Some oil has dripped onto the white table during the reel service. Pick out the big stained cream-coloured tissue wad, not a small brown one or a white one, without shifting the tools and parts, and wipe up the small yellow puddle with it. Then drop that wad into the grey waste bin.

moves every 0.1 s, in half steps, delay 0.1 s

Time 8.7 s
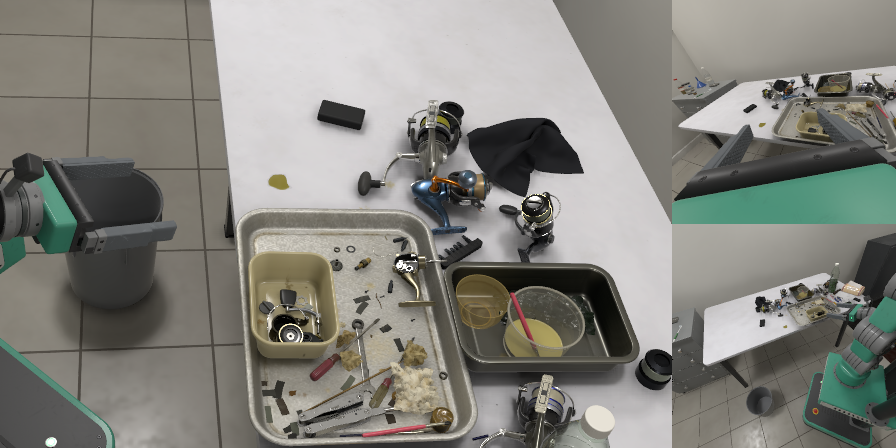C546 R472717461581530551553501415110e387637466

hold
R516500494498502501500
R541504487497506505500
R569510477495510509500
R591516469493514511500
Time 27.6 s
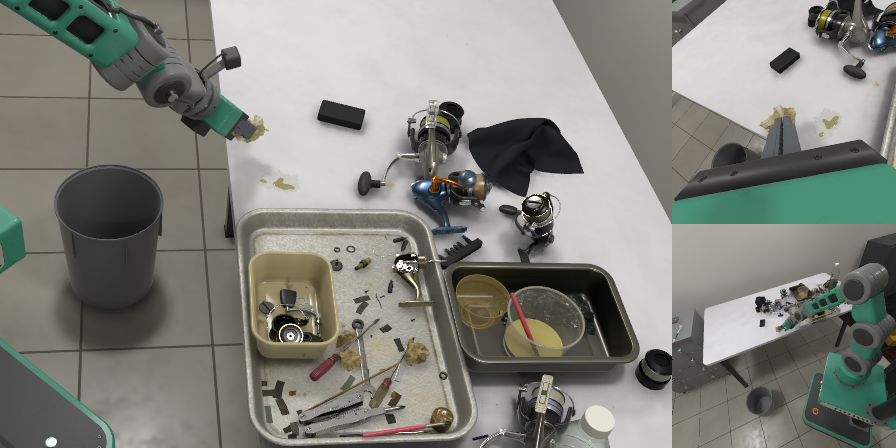C546 R501759544548574548571500429002e410642484

R531524443494500508500
R533528439492500509500
R529530447491500508500
R519528466
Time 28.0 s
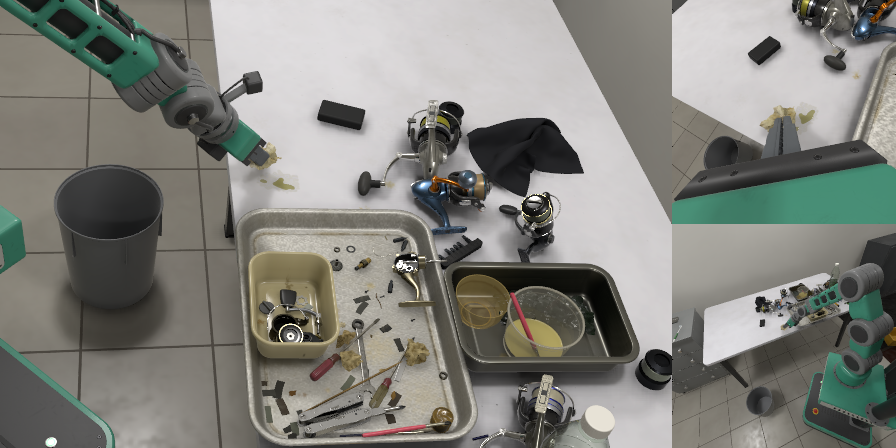C546 R508764533544579544571500429002e416644482

R509526482
R505524493
R503520497
R501514502
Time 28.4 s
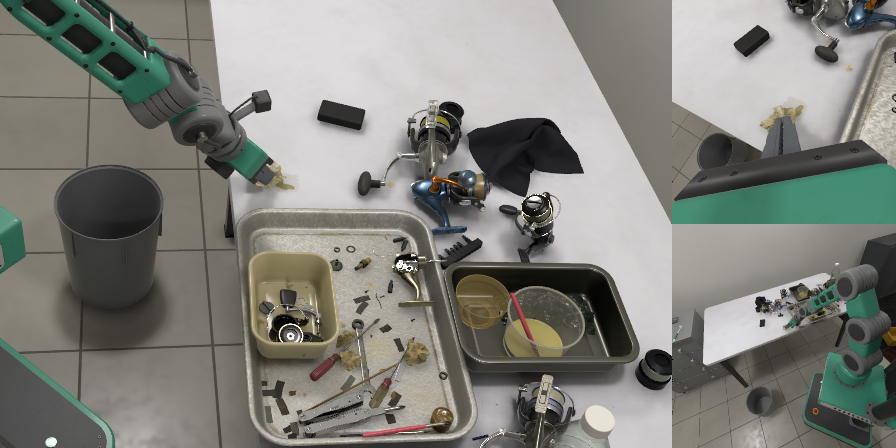C546 R510769529543580543571500429002e421646482

R501504504
R504500505
R507500502
R507500496
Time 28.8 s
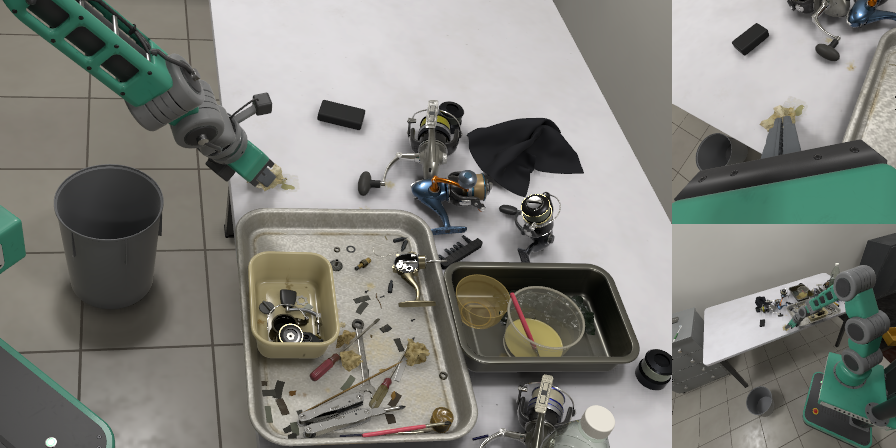C546 R510770530543580542571500429002e422647482

R505500491
R501500489
R495500491
R493500495
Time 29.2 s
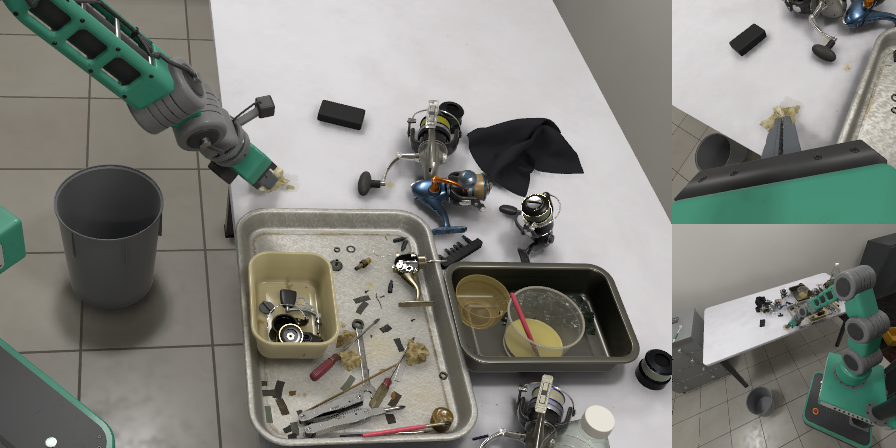C546 R511770528543580542571500429002e422647482

R493500498
R504500502
R514500507
R520502509
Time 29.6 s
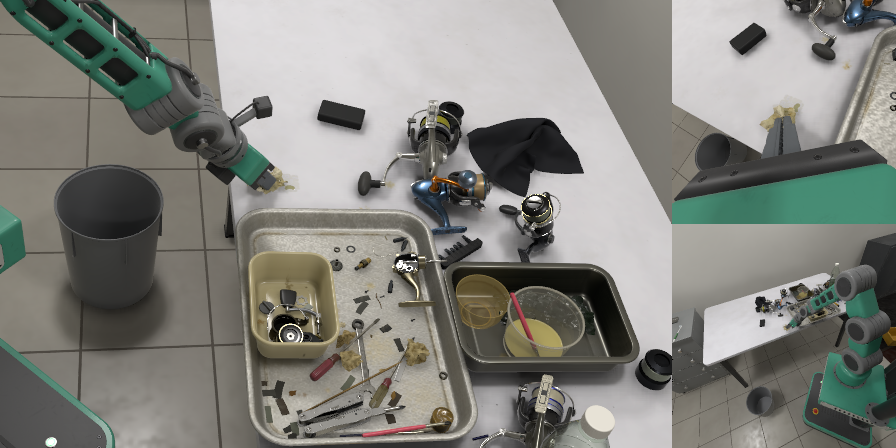C546 R511770528543580542571500429002e422647481

R522500511
R516500510
R510500510
R508500506
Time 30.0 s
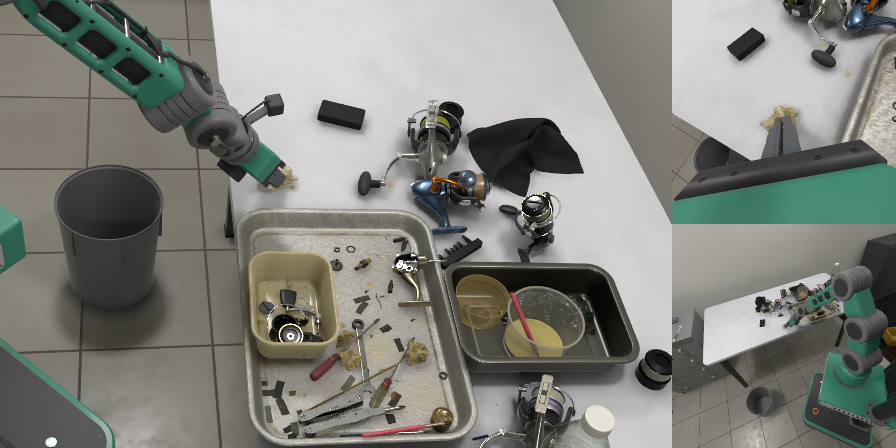C546 R514770530543580542571500429002e424649482

R508500504
R510500500
R511500494
R508500491
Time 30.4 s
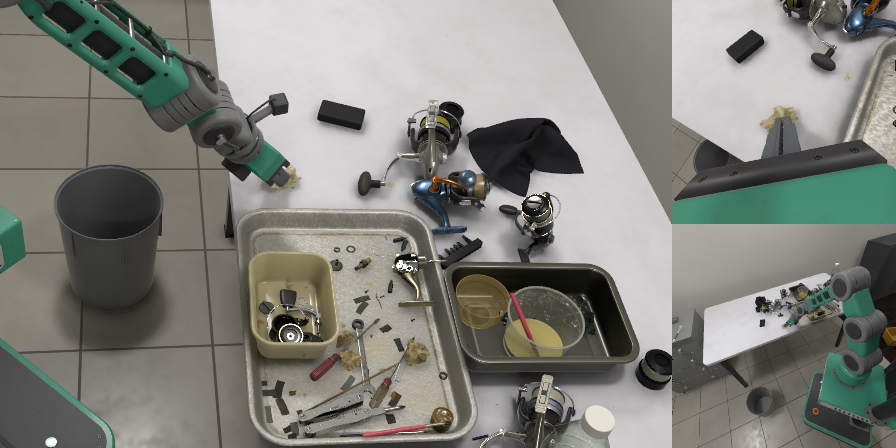C546 R516770531543580542571500429002e426649483

R505500488
R501500489
R500500490
R502500490
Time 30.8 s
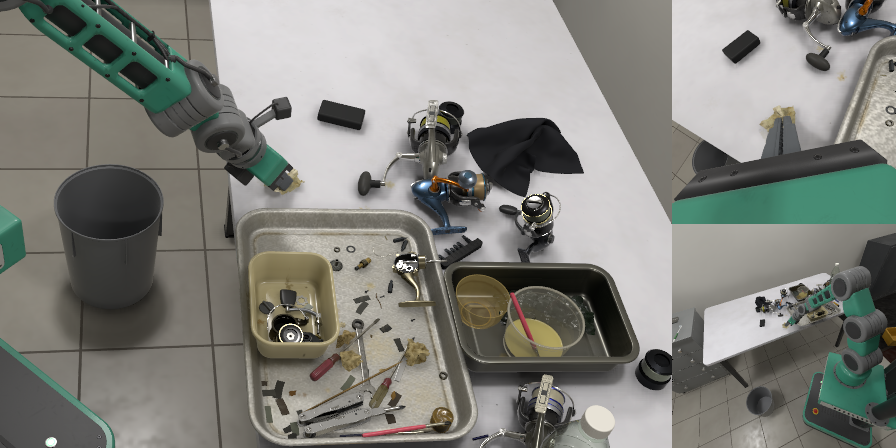C546 R517770529543580542571500429002e426650482

R508500491
R512500493
R510500497
R505500503
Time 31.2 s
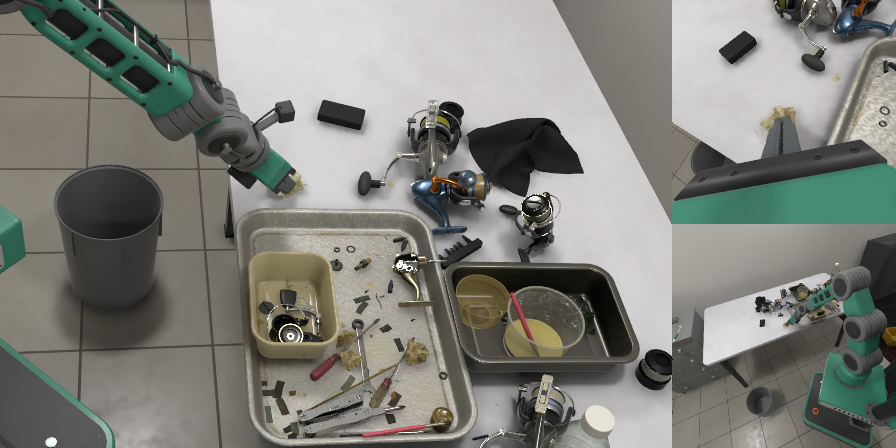C546 R519770527543580542571500429002e427650481

R499500508
R500500510
R503500510
R506500508
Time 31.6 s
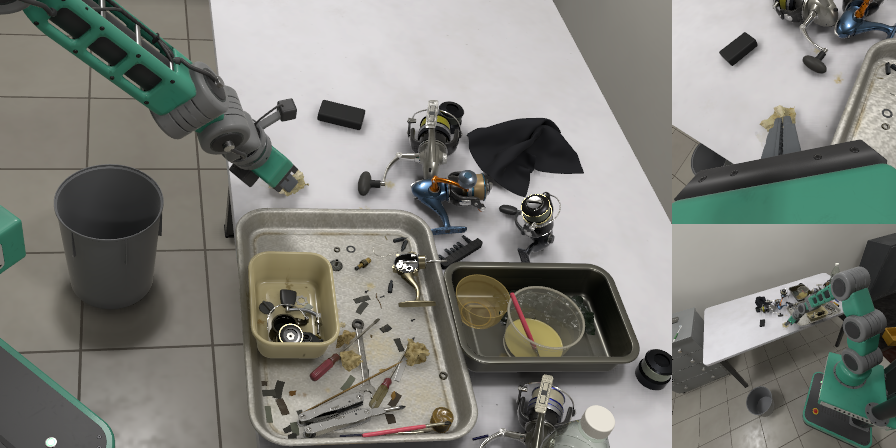C546 R519770528543580542571500429002e427650482

R510500502
R512500498
R511500494
R508500491
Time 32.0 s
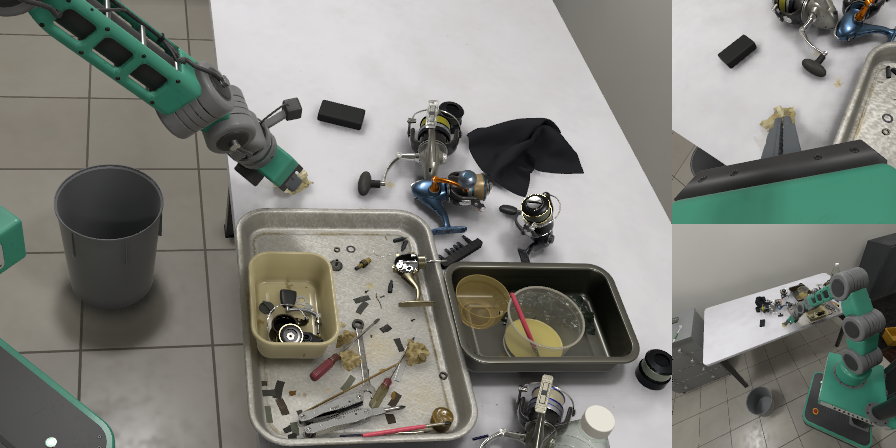C546 R521770529543580542571500429002e428651482

R505500491
R502500493
hold
hold
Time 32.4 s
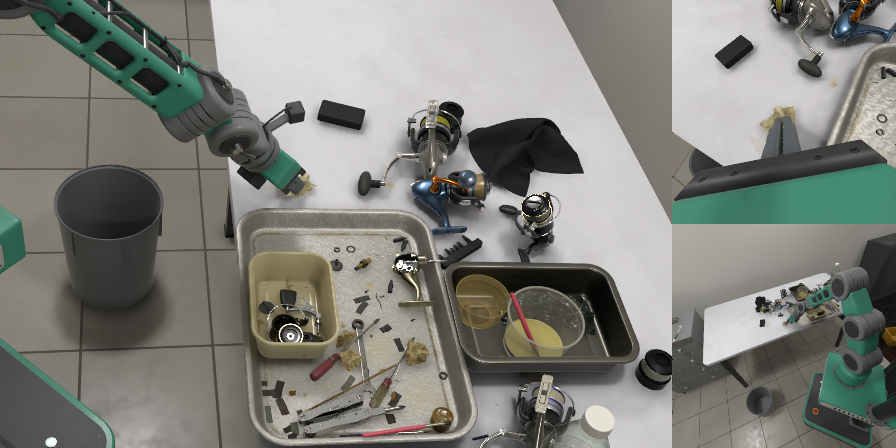C546 R522770527543580542571500429002e429651481

hold
hold
R499500496
R495500494
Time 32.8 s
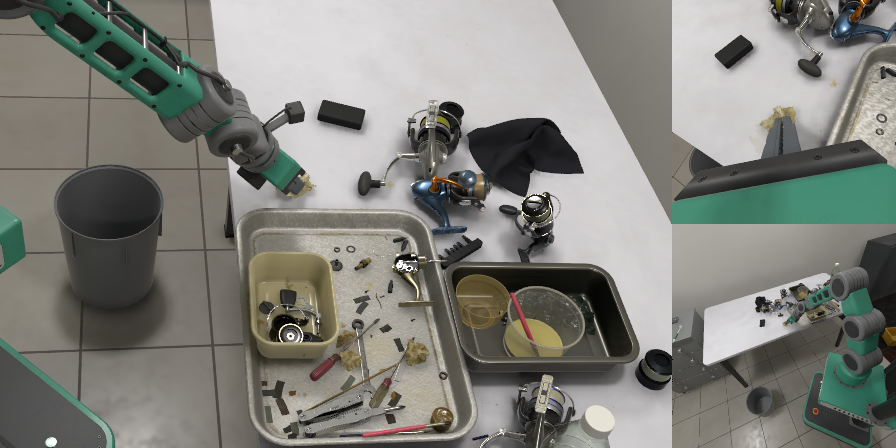C546 R522770527543580542571500429002e429651481

R488500495
R480500501
R477500506
R476500512
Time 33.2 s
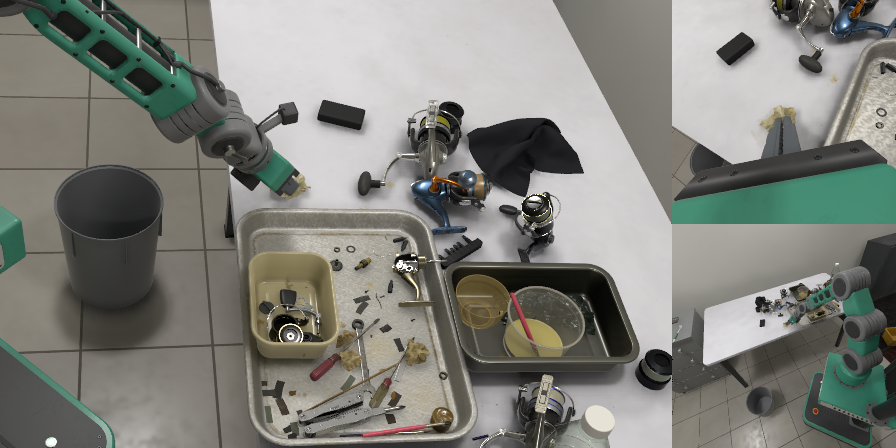C546 R519770526543580542571500429002e427650481

R482502512
R490500513
R499500511
R503500510
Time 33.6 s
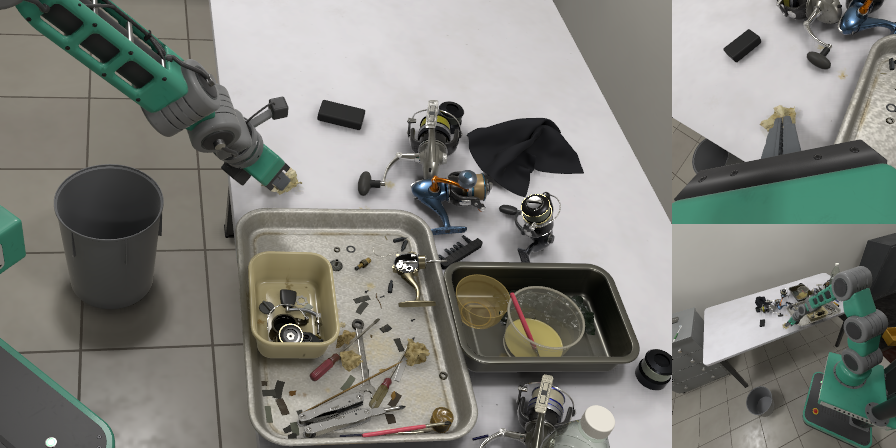C546 R516770529543580542571500429002e425649482

R507502505
R510500502
R512500498
R512500493
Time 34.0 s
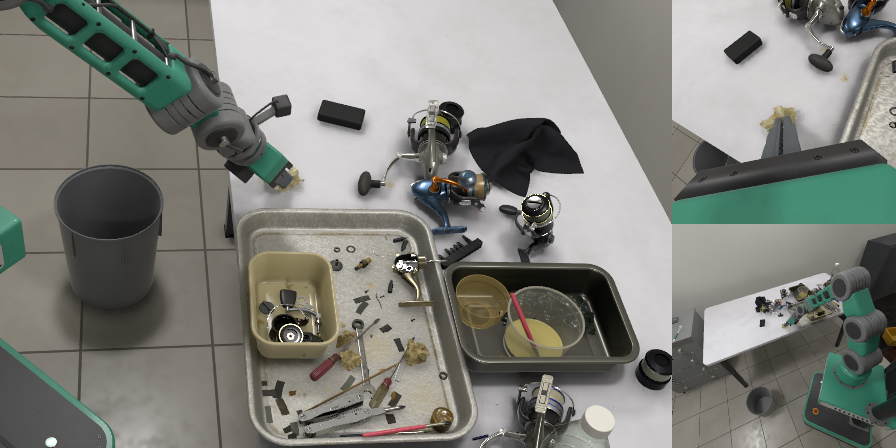C546 R517770530543580542571500429002e426650483

R508500491
R504500489
R500500490
R495500491
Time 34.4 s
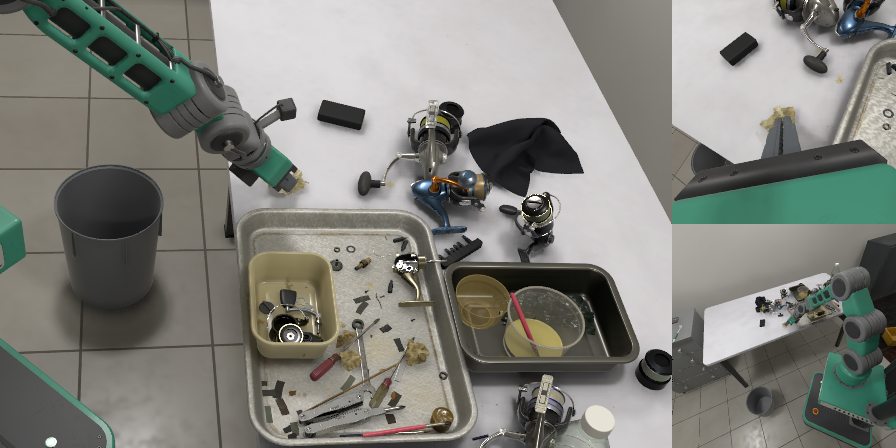C546 R519770528543580542571500429002e427650482

R493500495
R490500498
R488500502
R489498506
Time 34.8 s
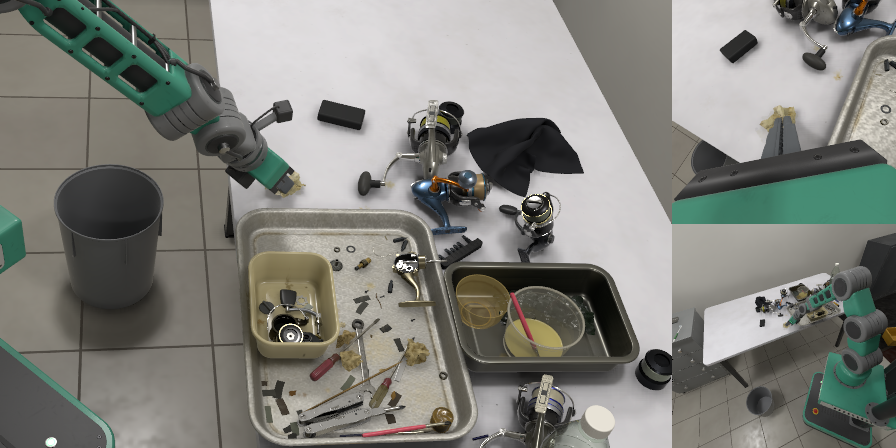C546 R517770527543580542571500429002e426650481

R492484506
R492468509
R476458528503500497500
R457460551506500495500
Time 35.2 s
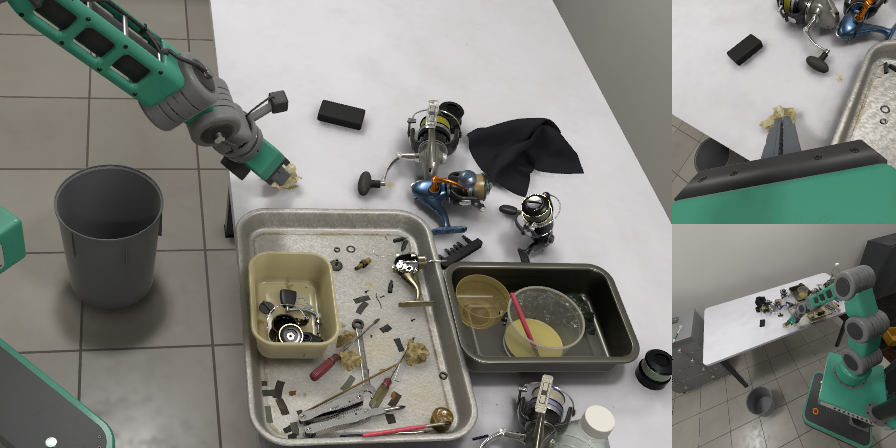C546 R515766529543580543570500429002e423648481

R443466566508500494500
R439474568508498491500
R451482556506498492500
R467488538505500496500
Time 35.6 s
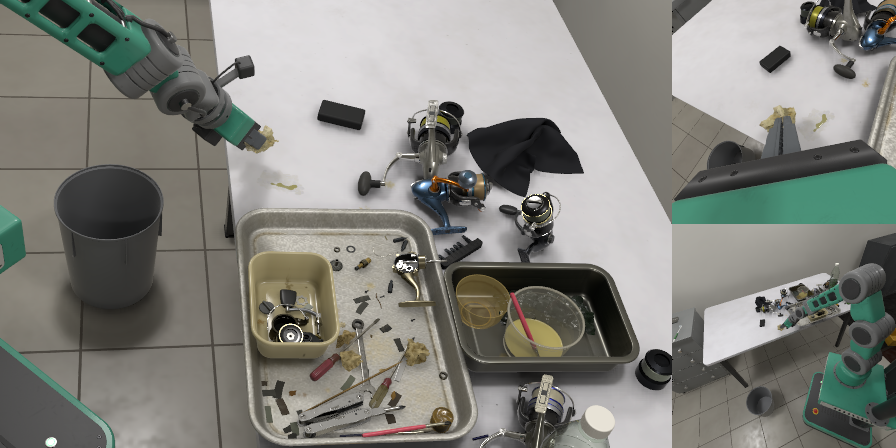C546 R503759542547575547571499429002e413643483

R482494520
R494498508
hold
hold
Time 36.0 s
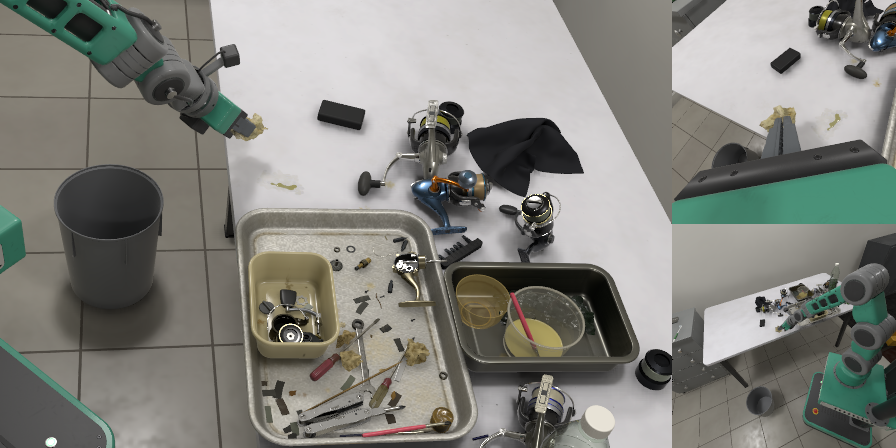C546 R500758546548573548570500429002e409642484

R510504487498498504500
R521512472492498509500
R537520454486500514500
R547524443481500518500
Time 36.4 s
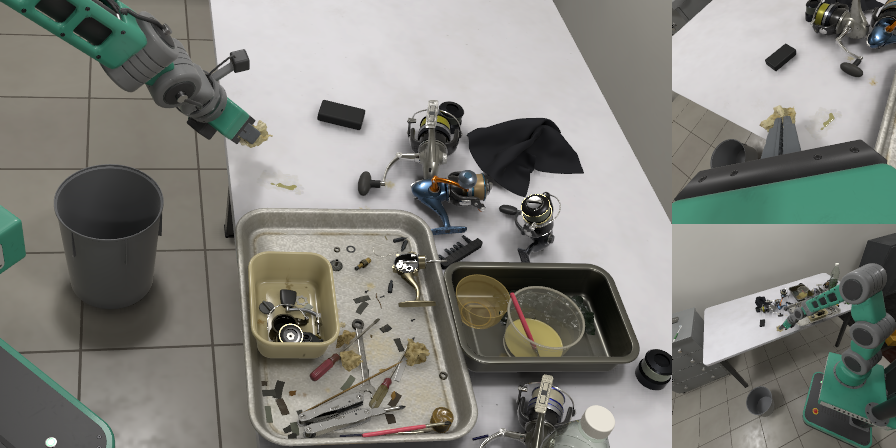C546 R503760542545577545571500430002e411643484

R548528439478500521500
R545528445480500519500
R532528460486500514500
R516528479
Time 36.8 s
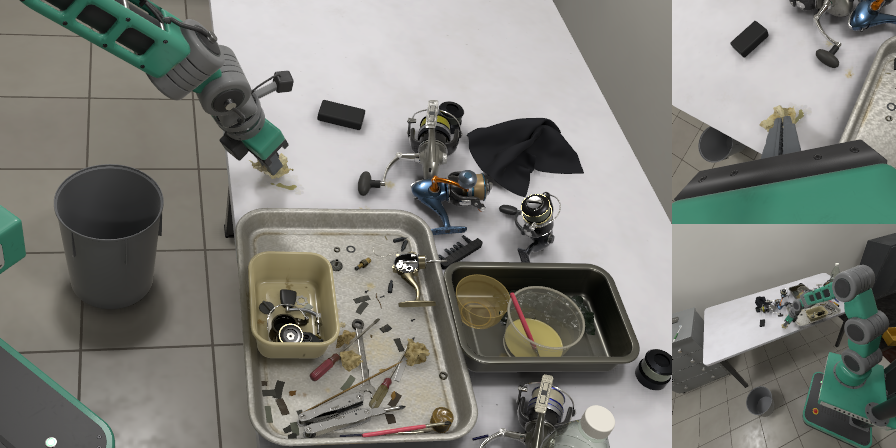C546 R513765530533588534571500430002e421646484

R505526491
R502522496
R501512502
R502506506
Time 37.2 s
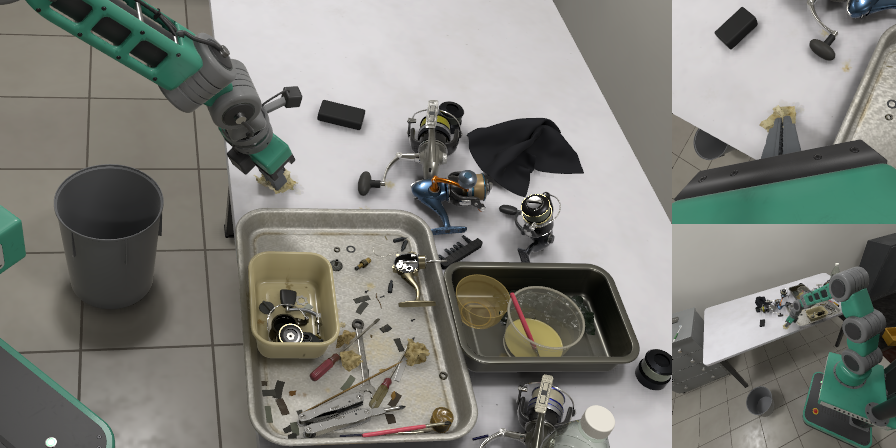C546 R514770528532589533571500430002e425649484

R504502505
R507502502498500501500
R507502496
R506502492
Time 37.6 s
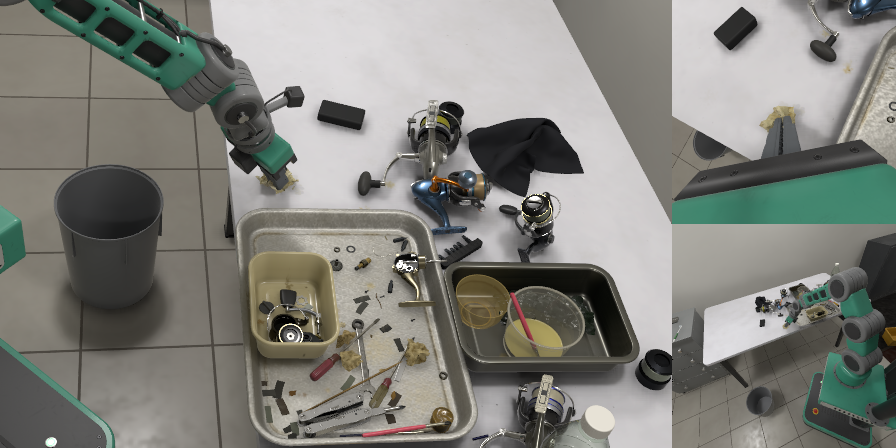C546 R515770529532589532571500430002e426650485

R501500489
R497502490
R492502494
R490502498
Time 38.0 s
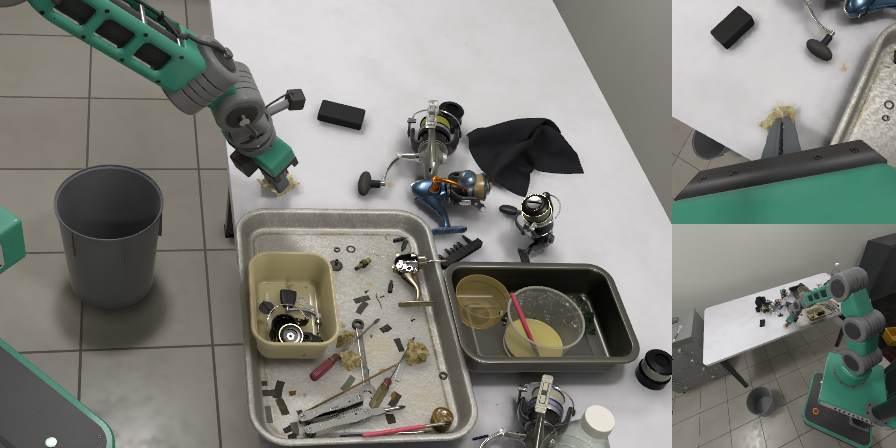C546 R515770527532589532571500430002e426650484

R488502502
R488502505500500500500
R492502509
R495502512
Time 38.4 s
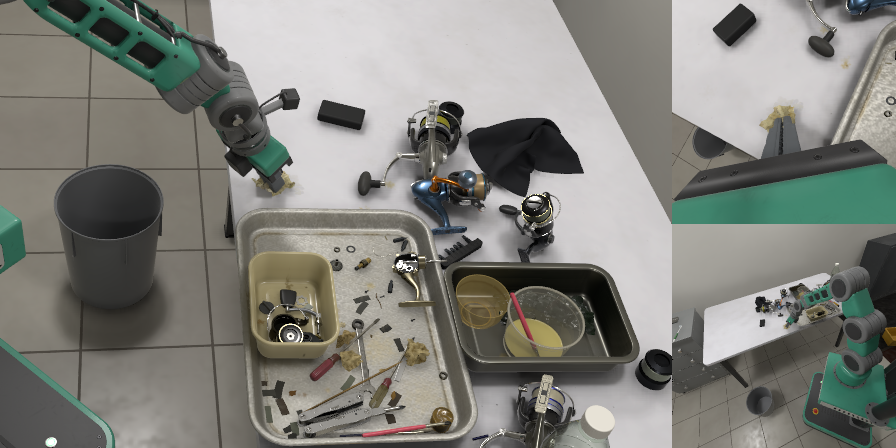C546 R513770527532589532571500429002e425649484

R499502511
R503502510
R508502506
R511502504
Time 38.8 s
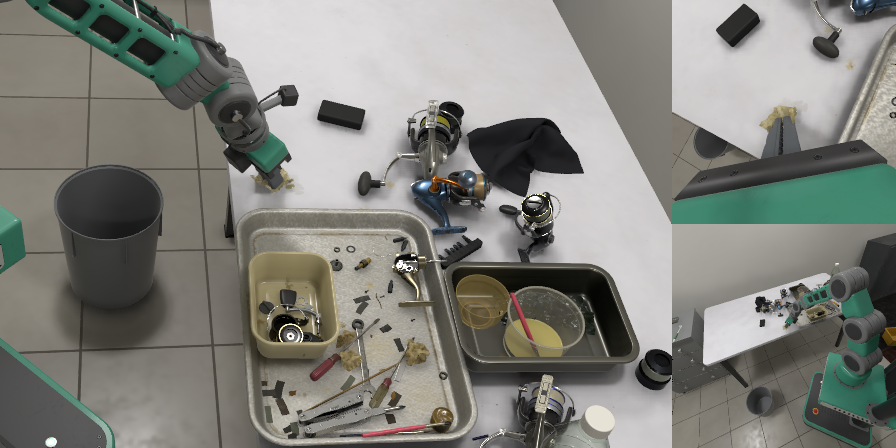C546 R513770529532589532571500429002e425649485

R516502497
R521502493
R527502488
R530502486
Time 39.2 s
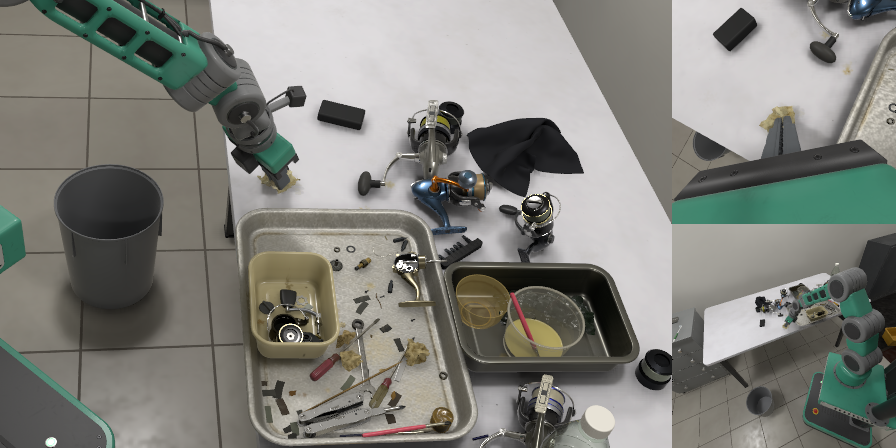C546 R516770529532589532571500430002e427650485

R524500485
R514500489
R502502493
R495502497
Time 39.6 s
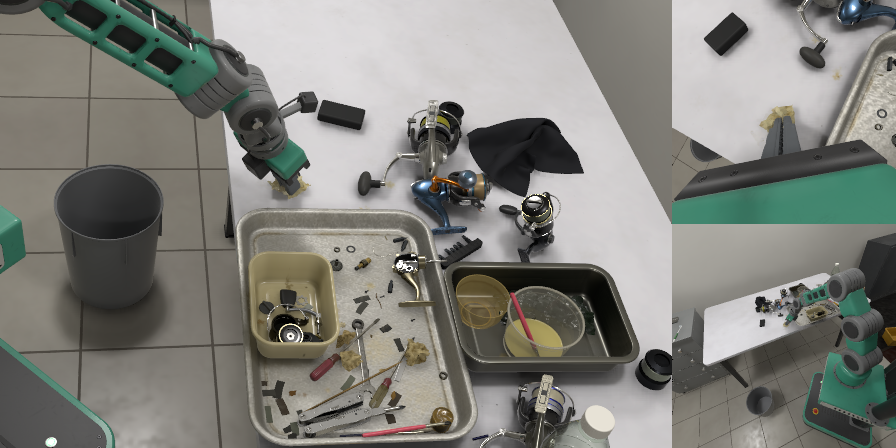C546 R520770526532589532571500429002e429652484

R490502500
R489502506
R490502510
R495502512
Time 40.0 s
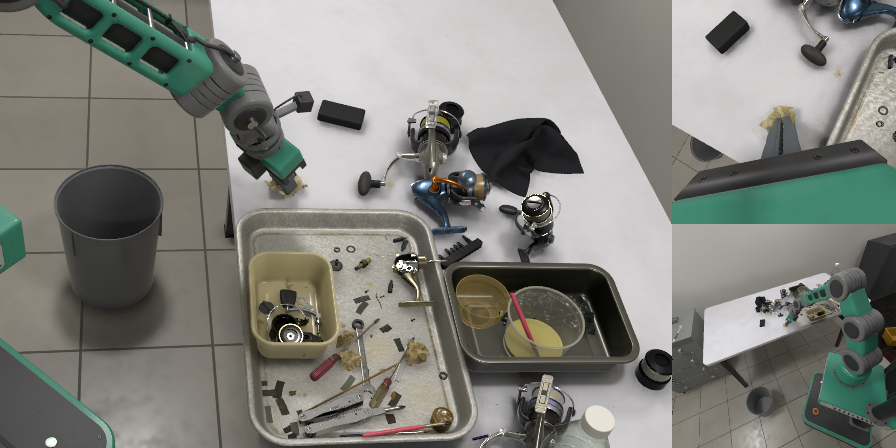C546 R518770527532589532571500429002e428651484

R499502511
R503502510
R508502506
R511502504
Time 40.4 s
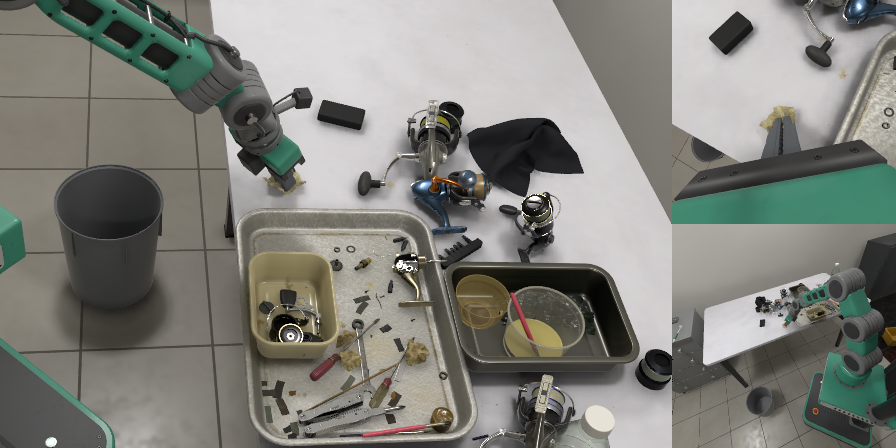C546 R518770529532589532571500429002e428651485

R512502498
R512500495
R511502491
R507502489
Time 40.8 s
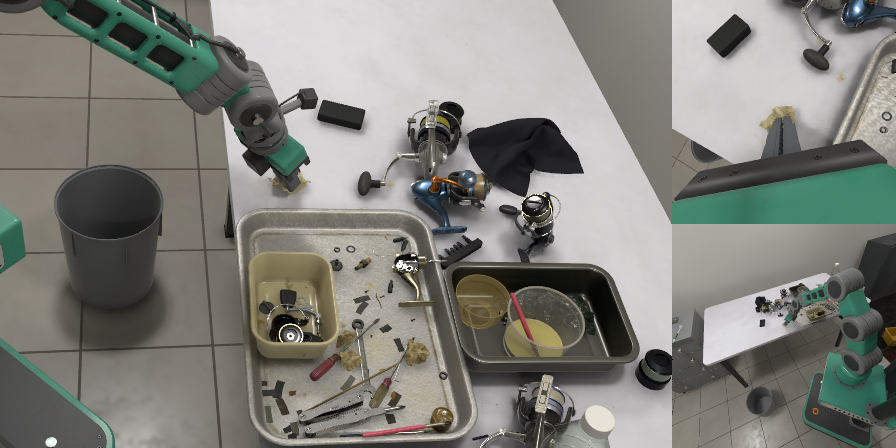C546 R520770528532589532571500429002e429652485

hold
hold
hold
R499502496
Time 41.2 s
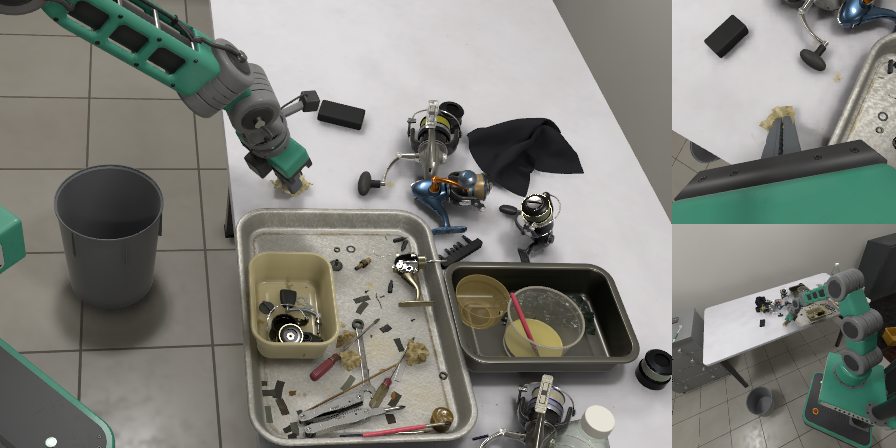C546 R521770527532589532571500429002e430652485

R496502493
R494502492
R489502496
R488502502
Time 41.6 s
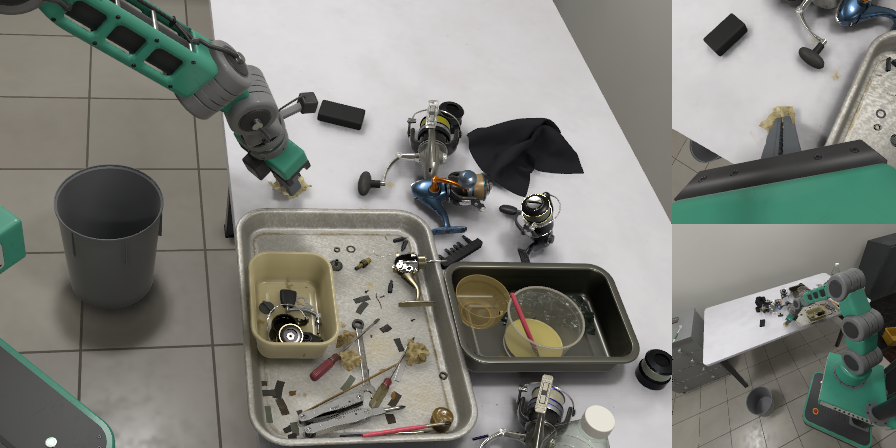C546 R520770526532589532571500429002e429652484

R489502506
R492502509
R493502511
R495502512
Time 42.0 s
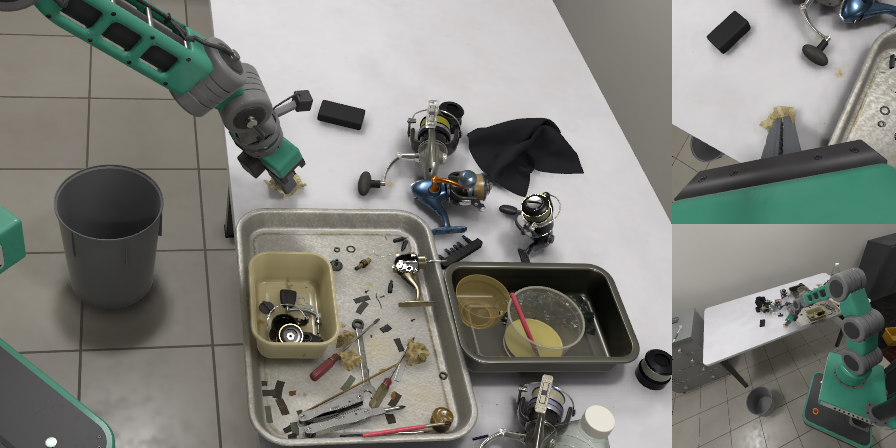C546 R518770527532589532571500429002e428651484

R495502512
R495502509
hold
R502502499
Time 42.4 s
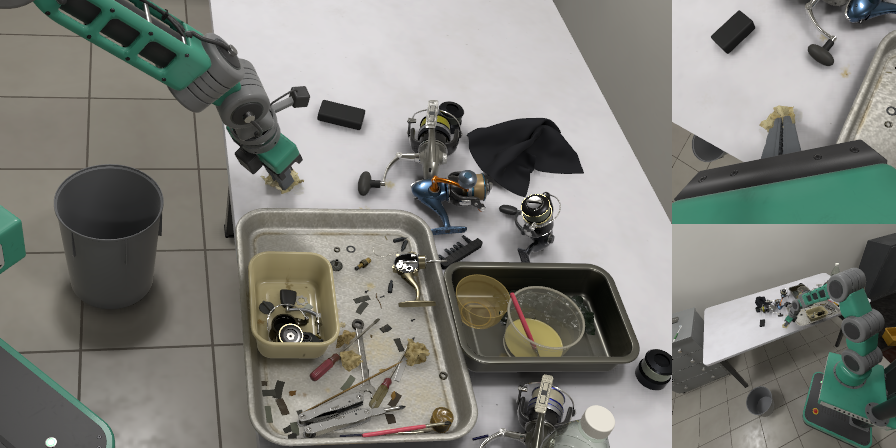C546 R517770529532589532571500429002e427651485

R505502493
R505502491
R505502488
R501502489
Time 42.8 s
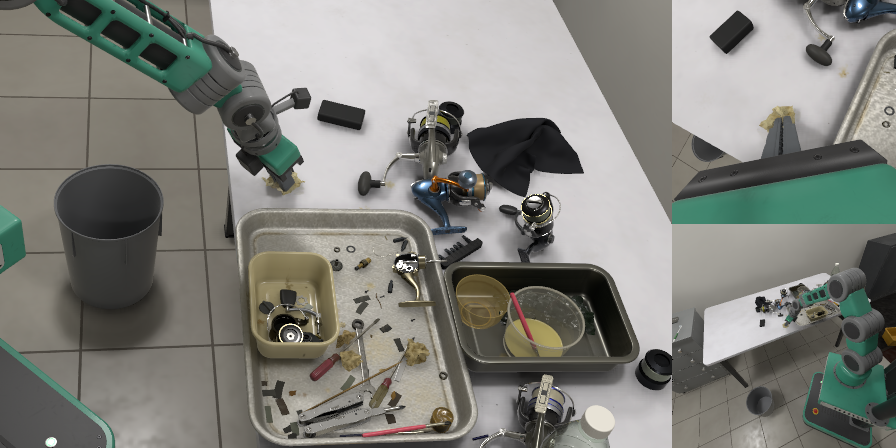C546 R518770528532589532571500429002e428651485

R498502491
R494502492
R492502496
R488502502
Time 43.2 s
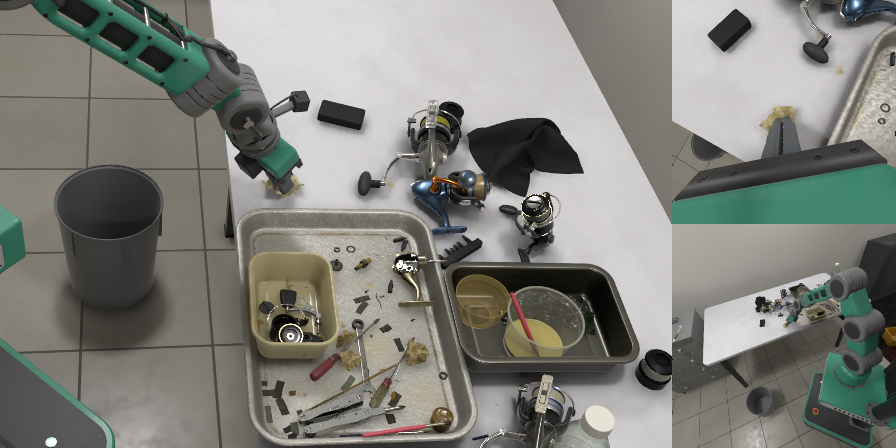C546 R517770527532589532571500429002e427651484

R489502506
R491502508
R493502511
R499502511
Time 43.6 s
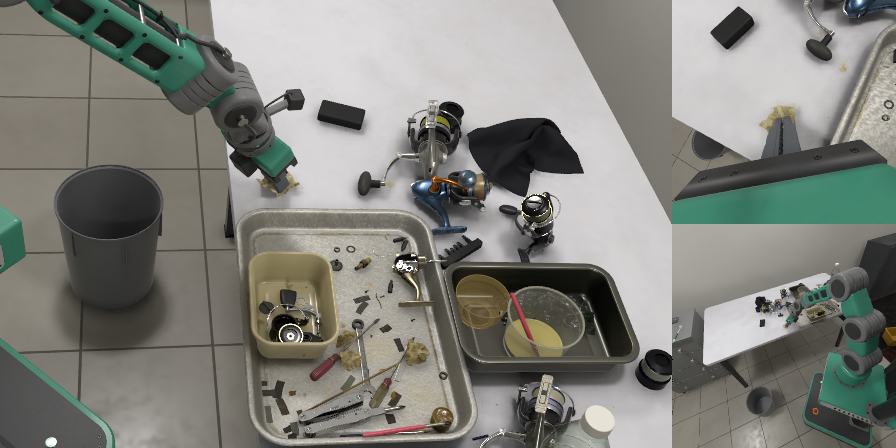C546 R515770528532589532571500429002e426650484

R505502512
R509502508
R511502504
R512500498
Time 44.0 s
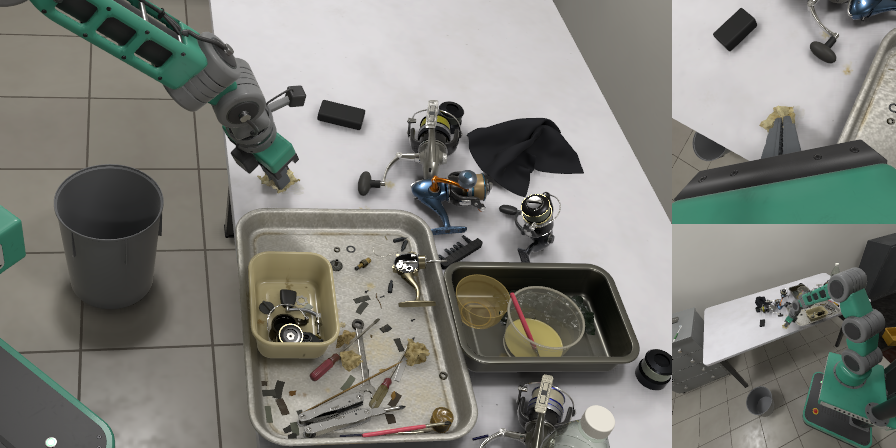C546 R516770529532589532571500429002e427650485

R512500493
R512502490
R507502489
R500502490
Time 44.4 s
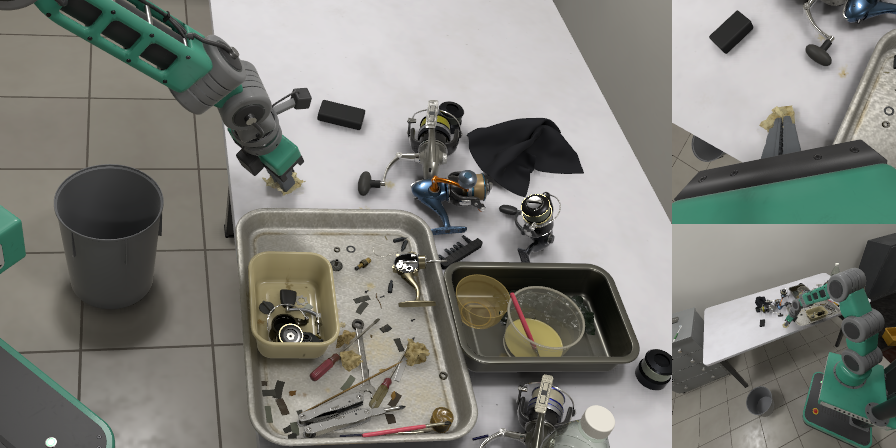C546 R518770528532589532571500429002e428651485

R495502491
R492502494
R490502498
R488502502
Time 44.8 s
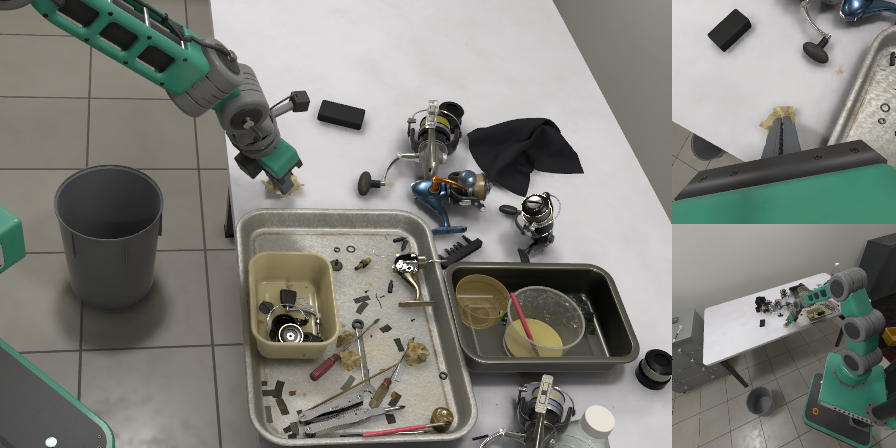C546 R517770527532589532571500429002e427651484

R488498505
R492484506
R492468509
R479456531503500497500
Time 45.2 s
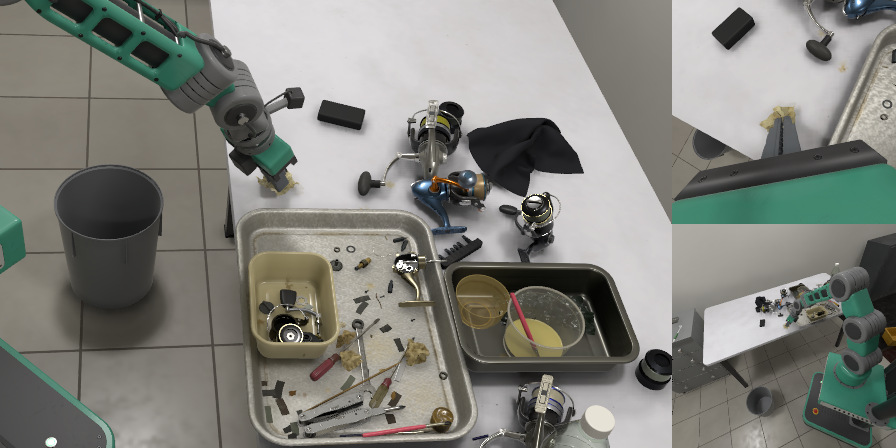C546 R515769527532589532571500429002e425649484

R459458554506500495500
R445466569508500491500
R444474570508500491500
R453480559508500494500
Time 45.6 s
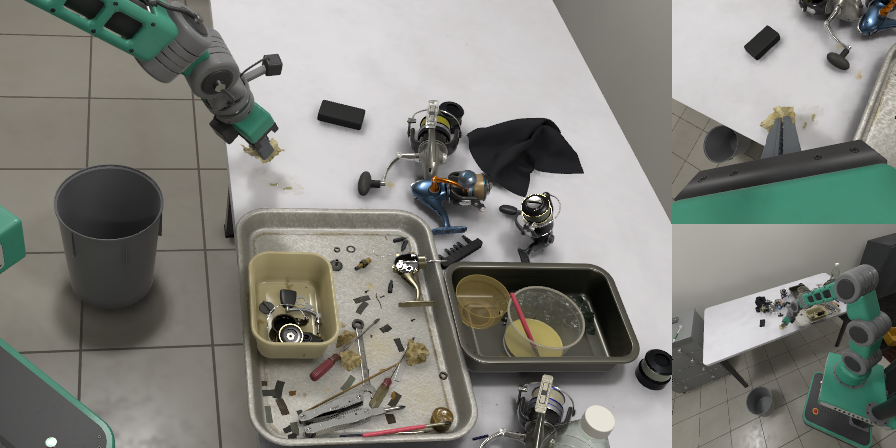C546 R506761538536586536571500429002e416645485

R469488541505498496500
R484494521
hold
hold
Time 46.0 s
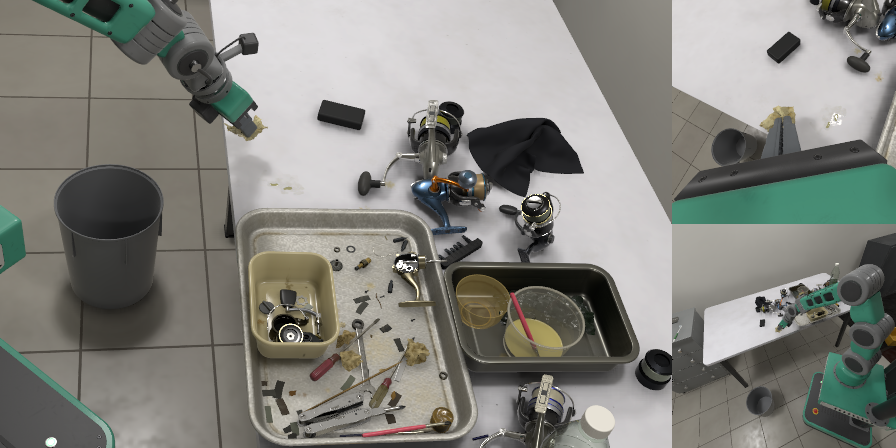C546 R501758546539584538571500430002e410643486

R500502500
hold
hold
R511504485498500501500
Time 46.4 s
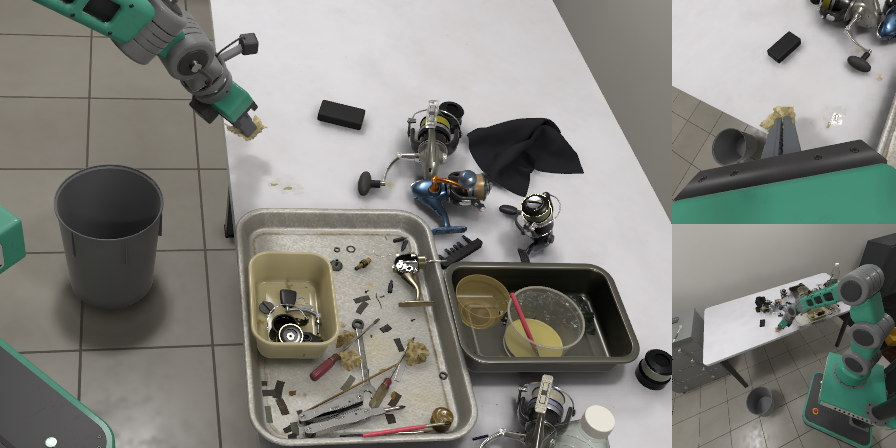C546 R500758546538584538571500430002e411643486

R526510468497500503500
R543516449497500505500
R555520434495500507500
R558524429492500506500
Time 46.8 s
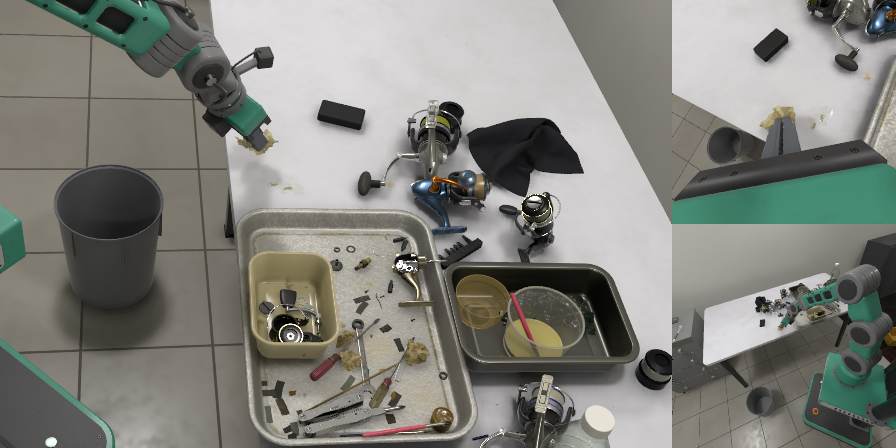C546 R507761538536586537571500430002e414644486

R555524431492500506500
R542526450494500505500
R526528468
R511530485
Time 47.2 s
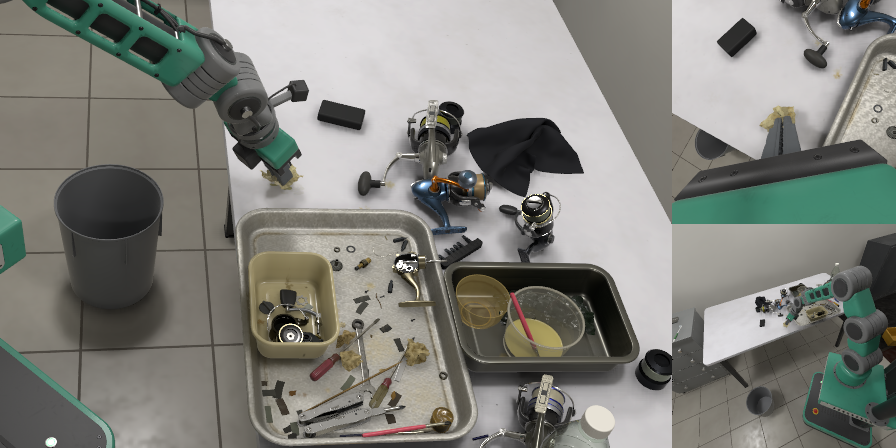C546 R517766526532589533571500430002e424648483

R505526493
R499516498
R494506502
R494502505
